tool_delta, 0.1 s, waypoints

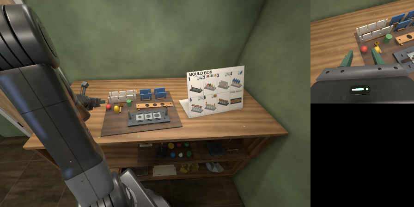R -343 493 567, 9 63 77, 99 2 -13, 57. Base. Head -42 42. Camera 1489, 0 67 74, 100 0 0

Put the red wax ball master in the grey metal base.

R509501529502502499500 B500500501 E504501
